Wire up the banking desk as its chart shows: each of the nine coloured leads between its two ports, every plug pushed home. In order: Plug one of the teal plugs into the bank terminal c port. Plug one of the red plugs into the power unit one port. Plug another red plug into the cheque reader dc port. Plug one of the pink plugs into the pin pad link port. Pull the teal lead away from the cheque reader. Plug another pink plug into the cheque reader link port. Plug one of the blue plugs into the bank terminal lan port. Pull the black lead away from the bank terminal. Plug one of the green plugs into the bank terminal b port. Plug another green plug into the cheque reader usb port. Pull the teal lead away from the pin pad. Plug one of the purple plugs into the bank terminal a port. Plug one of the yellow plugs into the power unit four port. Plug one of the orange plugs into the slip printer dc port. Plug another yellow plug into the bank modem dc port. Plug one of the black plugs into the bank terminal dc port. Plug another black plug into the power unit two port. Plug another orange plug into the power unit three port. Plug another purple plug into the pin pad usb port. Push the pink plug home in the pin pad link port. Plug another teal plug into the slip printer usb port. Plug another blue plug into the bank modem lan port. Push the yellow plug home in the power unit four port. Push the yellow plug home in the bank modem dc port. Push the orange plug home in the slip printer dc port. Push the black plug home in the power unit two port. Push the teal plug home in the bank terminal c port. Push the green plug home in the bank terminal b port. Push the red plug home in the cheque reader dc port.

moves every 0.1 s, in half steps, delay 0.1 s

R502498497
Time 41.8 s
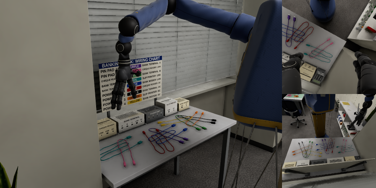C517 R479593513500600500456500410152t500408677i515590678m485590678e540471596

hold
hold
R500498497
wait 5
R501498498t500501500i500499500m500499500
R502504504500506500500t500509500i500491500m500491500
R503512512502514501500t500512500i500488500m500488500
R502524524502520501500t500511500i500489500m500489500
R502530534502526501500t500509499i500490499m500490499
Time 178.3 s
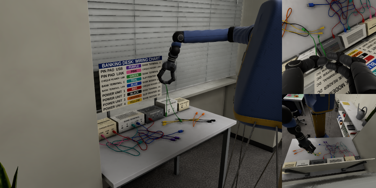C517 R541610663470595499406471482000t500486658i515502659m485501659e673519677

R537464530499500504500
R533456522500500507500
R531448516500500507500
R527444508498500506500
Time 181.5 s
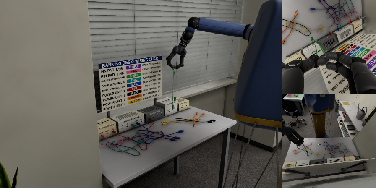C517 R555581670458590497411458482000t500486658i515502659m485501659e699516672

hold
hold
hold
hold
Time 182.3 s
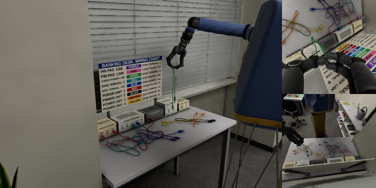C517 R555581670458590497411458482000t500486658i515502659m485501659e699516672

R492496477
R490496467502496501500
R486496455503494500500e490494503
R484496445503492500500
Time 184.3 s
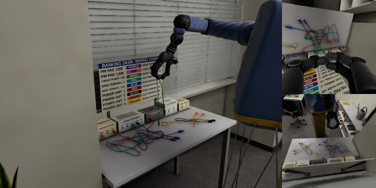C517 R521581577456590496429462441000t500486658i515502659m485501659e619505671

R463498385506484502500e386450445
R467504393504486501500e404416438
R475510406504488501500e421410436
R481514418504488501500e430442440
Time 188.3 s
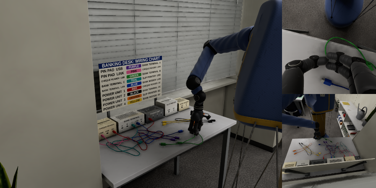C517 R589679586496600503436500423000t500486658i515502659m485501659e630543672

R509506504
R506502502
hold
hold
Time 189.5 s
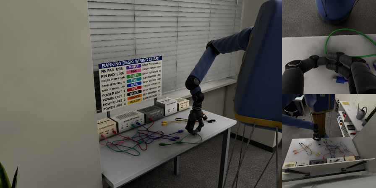C517 R587681592497600504415500447000t500486658i515502659m485501659e636544673

R495498506500516500500
R499498502t500500499i500503500m500503500
Rt500494500i500514501m500514501
Rt500490501i500519501m500519501
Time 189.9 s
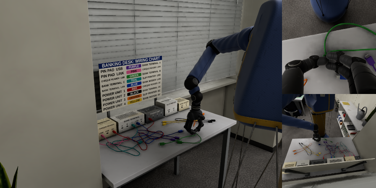C517 R586681594498600504410500456000t500486657i515503659m485502659e636543674

Ri500518501m500519501
Rt500494501
hold
Rm500502500
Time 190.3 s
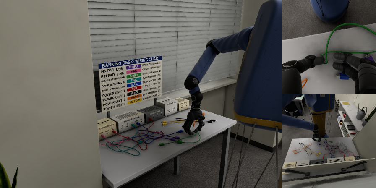C517 R586681594498600505410500456023t500476659i515521660m485522660e636543674

Ri500501500
hold
R500496497
R500490497
R501480498
R502466497
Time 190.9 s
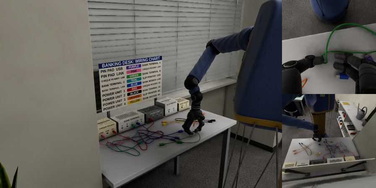C517 R586680594498600505410500456025t500475659i515523660m485523660e636542674

R502454497
R501454496
R500460497
R500474497
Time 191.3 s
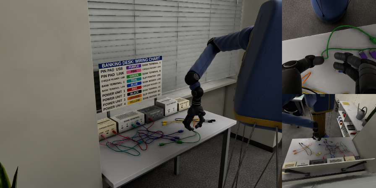C517 R587672594497600504410500456025t500475659i515523660m485523660e638538675

R500484497
R500490497
hold
hold
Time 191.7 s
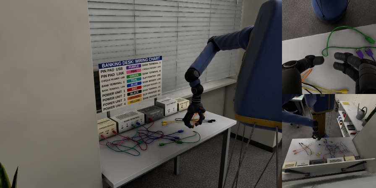C517 R586669594498600504410500456025t500475659i515523660m485523660e638536675

hold
R493496492500494500500
R484492485503488500500e472494497
R464488475503476500500e447494490
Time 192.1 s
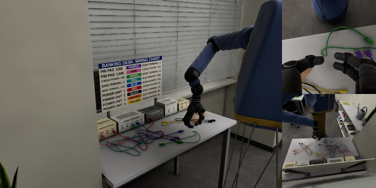C517 R585668593498600504412500453025t500475659i515523660m485523660e637536675

R445486464503464500500e426494485
R427484450503450500500
R413484442503440500500
R407490438503434500500e390496463
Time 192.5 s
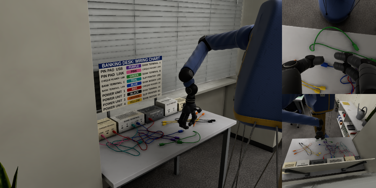C517 R572666585496600505430501429025t500475659i515523660m485523660e620535671

R402494437504432501500
R402500437504432501500
R403504435503432502500
R407510438502434504500e424506455
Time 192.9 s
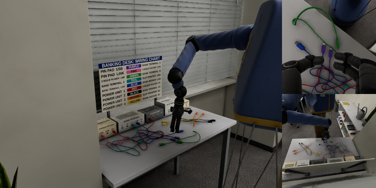C517 R551666572494600505474503404025t500475659i515523660m485523660e595535661

R413514443502440504500e431502459
R424514451502448504500
R437516458502456504500
R451514468500464503500
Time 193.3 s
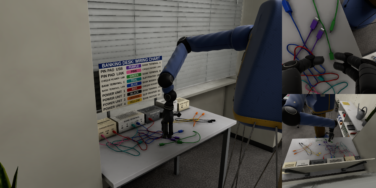C517 R533669561490599503516505401025t500475659i515523660m485523660e578536650

R462512474500472503500
R476506482500482503500
R487502488499490502500
R493500492
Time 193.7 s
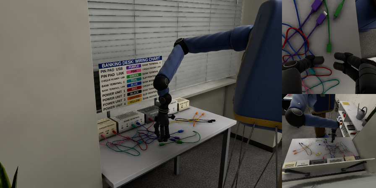C517 R525672556489599502534505406025t500475659i515523660m485523660e572538645

hold
R501498498502500501500
hold
hold
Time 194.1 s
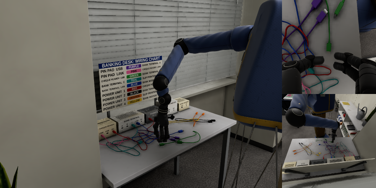C517 R525672556488599502535505406025t500475659i515523660m485523660e571538645

R506502499
R510508503500498497500
R520520510501496496500
R526528515504496495500
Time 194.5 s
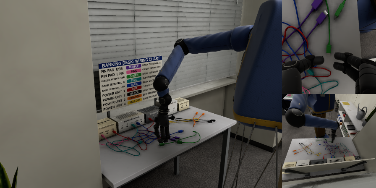C517 R526674557490599501536505407025t500475659i515523660m485523660e572539645

R528532513504498495500e509516504
R523530510501498496500e509512504
R514530505
R507526500501498498500
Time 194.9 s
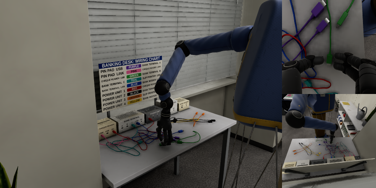C517 R531681560493600502538505407025t500475659i515523660m485523660e574542646

R504518498
R501510498
R500506500
R500504500
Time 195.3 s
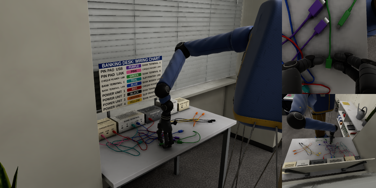C517 R532684560493600503538505408025t500475659i515522659m485523660e574545645

Rt500506500i500497502m500495500
hold
hold
Rt500503500i500497501m500495500
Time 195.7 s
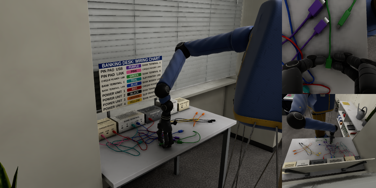C517 R532684560494600502538505408017t500480659i515520659m485519660e574545646

Rt500503500i500497501m500495500
Rt500498500i500497502m500501500
Ri500497502m500501500
Ri500497502
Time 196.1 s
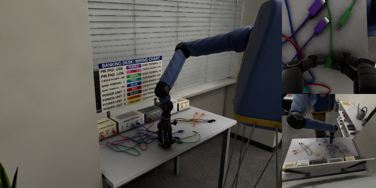C517 R532684560494600502538505408014t500481659i515517659m485517660e574545646

Ri500497501
Ri500497501
Ri500497501
Ri500497502
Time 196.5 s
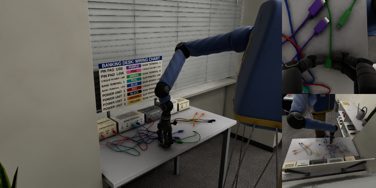C517 R532684560494600502538505408014t500479659i515514658m485518660e574545646

Ri500497502
Ri500497502
Ri500497501
Rt500501500i500502501
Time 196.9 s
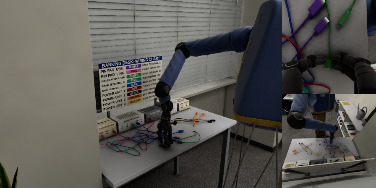C517 R532684560494600503538505408012t500479659i515510659m485518660e574545646

Rt500507497i500498499m500496498
Rt500512494i500494497m500491496
Rt500516491i500490495m500488494
hold
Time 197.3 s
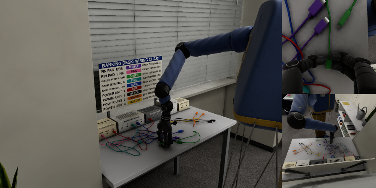C517 R532685560493600503538505408008t500482657i515510658m485517659e574545645

Rt500513493
Ri500490496
Rt500513493
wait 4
R501500498
R501490498
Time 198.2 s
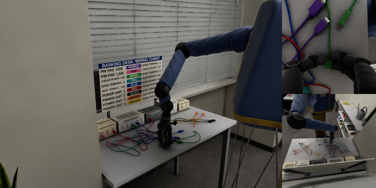C517 R532685560493600503538505408008t500483657i515510658m485517659e574545645

R501476498
R501454498500502500500
R499432502500504500500
R498408513500512500500e513438520
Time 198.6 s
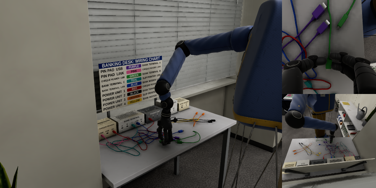C517 R532678561493600503537505407008t500483658i515510659m485517659e574542647

R497392528500520500500e526424532
R498382536500524500500e537420538
R497380540498526499500e544422535
R493382550498528499500e548420536
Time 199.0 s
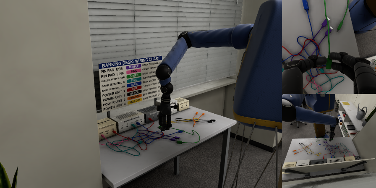C517 R531655567492600503524505403008t500483658i515510659m485517659e579527652

R491384558498530499500e558420536
R493392572498532499500
R491402583498532499500
R492414594500532500500
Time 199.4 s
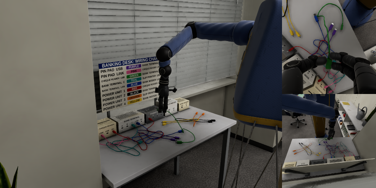C517 R529632581493600503501503400008t500483658i515510659m485517659e591510660

R489422599500532500500
R488432596500530500500e572464524
R484442588500530500500e557468518
R478462573500530500500e531464506
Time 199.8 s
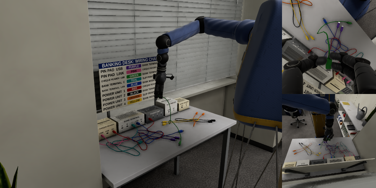C517 R527616602493600503479502402008t500483658i515510659m485517659e608501667

R466482559500532500500e507468498
R456516539500534500500e483496492
R443540520499534502500e461524488
R434566498500532503500e439542482
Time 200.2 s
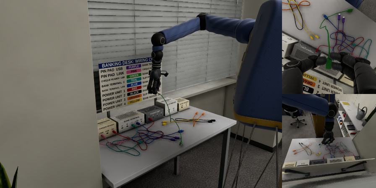C517 R518616614494600504455501411008t500483658i515510659m485517659e611496667

R430584483500532503500e425552474
R427596470500532503500
R427600468500532503500
R431602466502530504500
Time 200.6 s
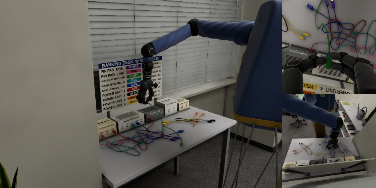C517 R503635611495600504435500424008t500483658i515510659m485517659e595506661

R436602465501524506500e430572460
R443600462501518506500
R452596464500512503500
R462588467500506503500e462584467
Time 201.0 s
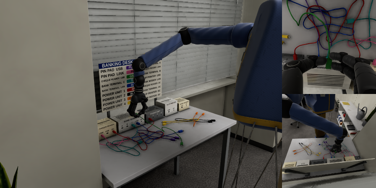C517 R490656605495600505423500436008t500483658i515510659m485517659e579520652

R470578473e472574471
R474564485e476552475
R474550501
R476538512
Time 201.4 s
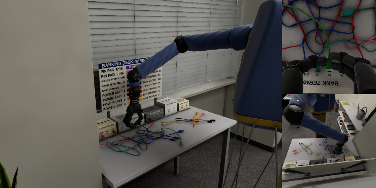C517 R482672601494600506422499437008t500483658i515510659m485517659e571533645

R478530519
R484518515
R490510510
hold
